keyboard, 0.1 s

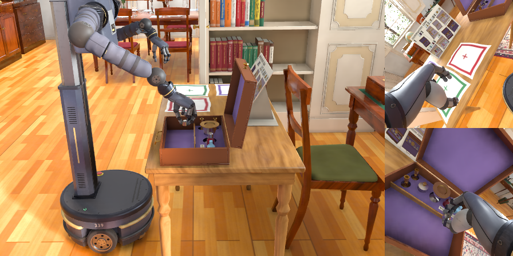R -39 602 1508, 1 100 4, 100 -1 4, 11, tips 16 31 124, 25 56 126, 6 59 125, -10 42 56, -22 42 51. L -193 536 2300, 0 100 0, -87 0 50, 52, tips 15 -13 125, 23 -81 126, 6 -80 125, -10 -40 66, -22 -39 59. Base. Camera 742, -1 39 92, 100 2 0

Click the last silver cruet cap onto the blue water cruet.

R> d5 s11 e3 x11
